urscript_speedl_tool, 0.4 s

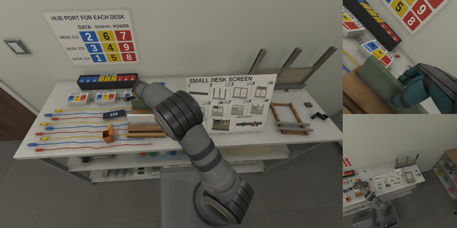R -134 600 527, 0 100 0, -1 0 100, 22, tips 13 22 105, 17 57 106, 4 56 105. Base. Camera 694, 0 81 59, 100 0 0

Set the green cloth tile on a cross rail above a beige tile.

speedl(in_tool([0.000, 0.000, 0.074, 0.00, 0.00, 0.00]), a=5)
rq_move(185)
set_thumb([0.000, 0.000, 0.000])
set_index([0.000, 0.000, 0.000])
set_middle([0.000, 0.000, 0.000])
set_base([0.000, 0.000, 0.000])
